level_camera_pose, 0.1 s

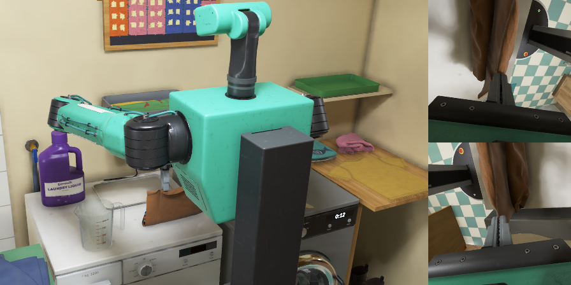R -12 833 1686, 14 95 -27, -46 31 83, 2. L -132 836 1617, 8 95 -29, 44 -29 -85, 1. Base. Camera 991, 2 38 93, 100 -5 0
R497708671514595473454531583002 L467709654508595471544471415001 B500500500

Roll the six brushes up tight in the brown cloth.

R497706671514595472454531583004 L467708654508595471544471415004
